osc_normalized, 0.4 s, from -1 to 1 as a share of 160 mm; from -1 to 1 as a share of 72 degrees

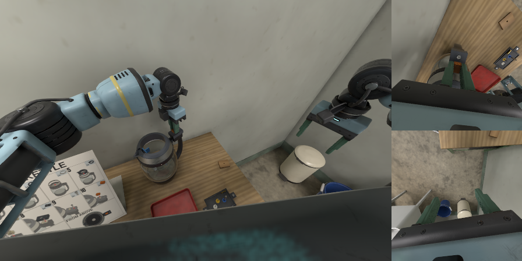R 328 -430 300, 0 -1 -100, 87 49 -1, 80. L 504 31 236, -1 -1 -100, -79 -61 1, 15. Base. Camera 94 -10 642, 69 -8 -72, -12 -99 0

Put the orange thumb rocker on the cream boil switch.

[0.000, 0.000, 0.000, 0.000, 0.000, 0.000, -0.45, -0.004, 0.002, -0.035, 0.000, 0.000, 0.000, 1.00, 0.000, 0.000, 0.000]
